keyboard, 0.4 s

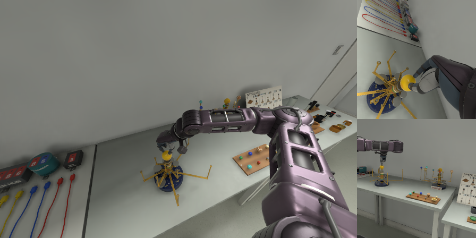R -53 420 308, 0 100 1, -94 -1 34, 8, tips 13 24 105, 13 53 105, 5 36 62, -9 34 56, -18 33 50. Base. Camera 634, 0 63 78, 100 0 0

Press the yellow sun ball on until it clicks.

> d1 r3 x5 thumb 1 2 1
